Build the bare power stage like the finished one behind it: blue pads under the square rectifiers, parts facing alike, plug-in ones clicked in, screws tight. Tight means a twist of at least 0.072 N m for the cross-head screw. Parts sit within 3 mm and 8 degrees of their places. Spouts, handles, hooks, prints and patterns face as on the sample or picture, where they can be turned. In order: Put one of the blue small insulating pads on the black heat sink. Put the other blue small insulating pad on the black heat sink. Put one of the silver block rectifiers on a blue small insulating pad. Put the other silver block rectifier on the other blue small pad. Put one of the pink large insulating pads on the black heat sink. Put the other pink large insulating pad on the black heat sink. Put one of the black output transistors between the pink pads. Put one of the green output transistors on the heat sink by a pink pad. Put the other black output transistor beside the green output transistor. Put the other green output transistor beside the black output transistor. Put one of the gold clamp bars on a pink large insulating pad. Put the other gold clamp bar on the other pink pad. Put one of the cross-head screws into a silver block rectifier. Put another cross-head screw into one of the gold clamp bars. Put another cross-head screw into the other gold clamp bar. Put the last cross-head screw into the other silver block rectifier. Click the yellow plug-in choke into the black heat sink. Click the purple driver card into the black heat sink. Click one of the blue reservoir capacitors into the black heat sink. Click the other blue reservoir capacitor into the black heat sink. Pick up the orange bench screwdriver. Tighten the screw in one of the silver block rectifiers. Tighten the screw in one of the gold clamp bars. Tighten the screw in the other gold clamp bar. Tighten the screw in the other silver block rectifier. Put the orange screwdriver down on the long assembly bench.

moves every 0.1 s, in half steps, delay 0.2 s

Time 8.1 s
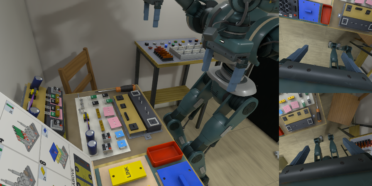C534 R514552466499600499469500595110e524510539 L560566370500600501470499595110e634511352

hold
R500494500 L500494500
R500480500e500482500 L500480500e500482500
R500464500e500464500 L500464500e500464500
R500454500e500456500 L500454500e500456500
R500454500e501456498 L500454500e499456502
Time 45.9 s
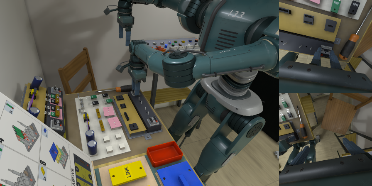C534 R484582488499600500465500594110e533537544 L503623433501600500465500594028e530557364

hold
L500500500500500500505
hold
hold
hold
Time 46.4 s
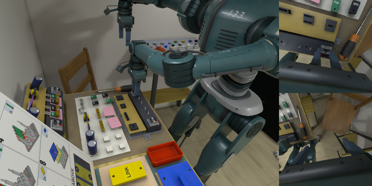C534 R484582488499600500465500594110e533537544 L503624433501600500465500594032e530557364

L500496500
L500486500
L495474496500502500500
L487466488
L472466468500502500500
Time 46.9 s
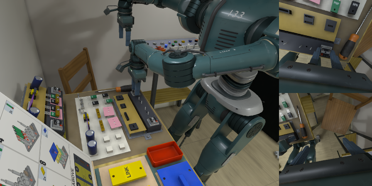C534 R484582488499600500465500594110e533537544 L503622433501600500465500594033e530556363

L452474445500504500500
L436484431500506500530
L429494425500506500500
L430506423500506500500
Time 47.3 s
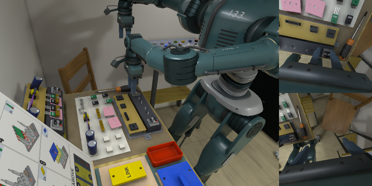C534 R484582488499600500465500594110e533537544 L496616426501600500467500595033e529552359

L431516426500506500500
L441530435500506500500
L463546459
L480550477
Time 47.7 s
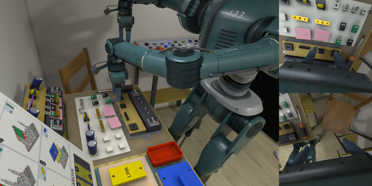C534 R484582488499600500465500594110e533537544 L480616409501600501472500596060e530551354

L490538491499502502500
L498520499
hold
hold
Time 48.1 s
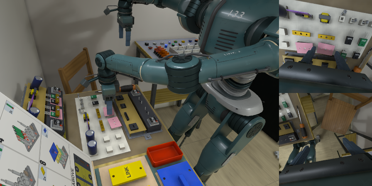C534 R484582488499600500465500594110e533537544 L475626403501600501474499597063e530555355

L500500500
hold
L500502500
L500508500
L500512500
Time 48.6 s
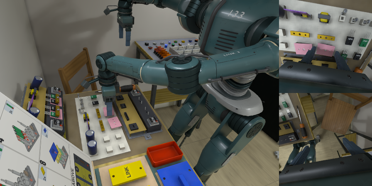C534 R484582488499600500465500594110e533537544 L475627403500600501474499597063e531556355

L500512500
L500508500
L500504500
L500502500
